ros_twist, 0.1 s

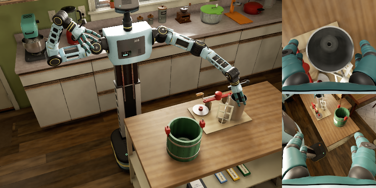R 259 -263 649, 34 67 -67, 89 -46 -2, 112, tips 19 -66 131, 19 66 131, -19 66 131, -19 -66 131. L 538 631 187, 13 36 -92, 94 -34 0, 112, tips 19 75 126, 19 -75 126, -19 -75 126, -19 75 126. Base. Camera 1576 -402 1338, -73 23 -64, 32 95 -3

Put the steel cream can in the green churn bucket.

right_twist: {linear: {x: 0.000, y: 0.000, z: 0.000}, angular: {x: 0.00, y: 0.00, z: 0.00}}
right_gripper: {position: 0.112}
right_thumb: {thumb_x: 0.000, thumb_y: 0.000, thumb_z: 0.000}
right_index: {index_x: 0.000, index_y: 0.000, index_z: 0.000}
right_middle: {middle_x: 0.000, middle_y: 0.000, middle_z: 0.000}
right_ring: {ring_x: 0.000, ring_y: 0.000, ring_z: 0.000}
left_twist: {linear: {x: 0.003, y: -0.002, z: -0.046}, angular: {x: 0.02, y: -0.02, z: 0.18}}
left_gripper: {position: 0.112}
left_thumb: {thumb_x: 0.000, thumb_y: 0.000, thumb_z: 0.000}
left_index: {index_x: 0.000, index_y: 0.000, index_z: 0.000}
left_middle: {middle_x: 0.000, middle_y: 0.000, middle_z: 0.000}
left_ring: {ring_x: 0.000, ring_y: 0.000, ring_z: 0.000}
cmd_vel: {linear: {x: 0.000, y: 0.000}, angular: {z: 0.00}}
